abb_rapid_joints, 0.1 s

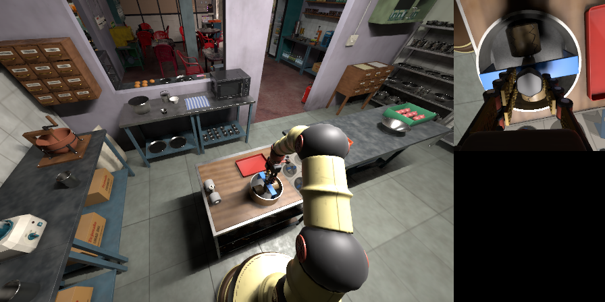R joints 10 20 35 86 0 38 -109, 602 -100 187, 0 0 -100, 99 16 0, 41. Torso joints 354. Base. Camera 61 188 1026, 69 -2 -72, -3 -100 0
MoveAbsJ [10.0,20.4,35.0,86.4,0.0,37.8,-109.3], vmax, fine, tool0;
g_MoveTo 40.6;
Set_torso [353.6];
Set_base [0.0,0.0,0.0];

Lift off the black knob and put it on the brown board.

MoveAbsJ [8.9,17.7,34.7,88.4,0.0,38.9,-106.5], vmax, fine, tool0;
g_MoveTo 31.7;
